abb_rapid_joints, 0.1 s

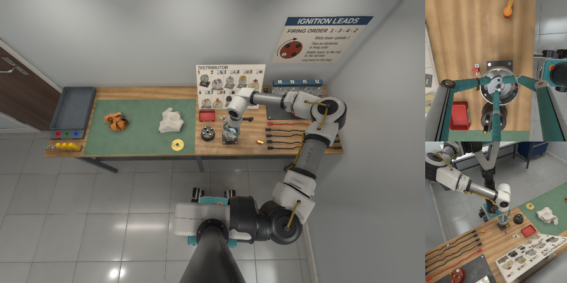R joints 105 29 -126 97 -85 61 92, 506 -94 913, 6 -4 -100, -87 48 -7, 27, tips 0 -19 199, 18 11 200, -17 10 199. Torso joints 422. Base. Camera 41 -3 1921, 36 3 -93, 6 -100 0
MoveAbsJ [104.9,29.3,-125.9,97.1,-84.7,60.8,92.4], vmax, fine, tool0;
g_MoveTo 26.8;
Set_thumb [0.0,-18.9,199.3];
Set_index [17.6,10.6,199.5];
Set_middle [-17.1,10.4,199.2];
Set_torso [422.2];
Set_base [0.0,0.0,0.0];

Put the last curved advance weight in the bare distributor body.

MoveAbsJ [104.2,29.1,-126.1,96.8,-85.2,60.3,92.5], vmax, fine, tool0;
g_MoveTo 11.9;
Set_thumb [0.0,-16.7,198.7];
Set_index [16.7,9.4,198.6];
Set_middle [-15.0,8.5,198.5];
Set_base [0.0,-0.1,0.0];
